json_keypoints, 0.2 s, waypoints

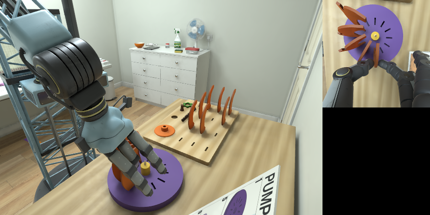R 712 -82 126, 4 26 -96, 99 13 8, 9, tips 0 -17 175, 30 99 175, 0 15 177, -30 99 175. Camera 1031 -283 475, -60 66 -46, 74 67 -1
{"arm": {"points": [706.5, -113.7, 241.2, 697.4, -84.2, 124.4, 726.0, -80.4, 126.7], "thumb": [0.0, -17.2, 174.7], "index": [30.3, 99.2, 174.9], "middle": [0.0, 14.9, 177.2], "ring": [-30.3, 99.0, 175.0]}}

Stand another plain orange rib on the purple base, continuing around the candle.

{"arm": {"points": [704.7, -113.6, 242.8, 696.3, -84.6, 125.6, 726.6, -80.8, 128.4], "thumb": [0.0, -18.8, 175.7], "index": [30.3, 115.2, 165.1], "middle": [0.0, 15.9, 177.9], "ring": [-30.3, 115.1, 165.2]}}
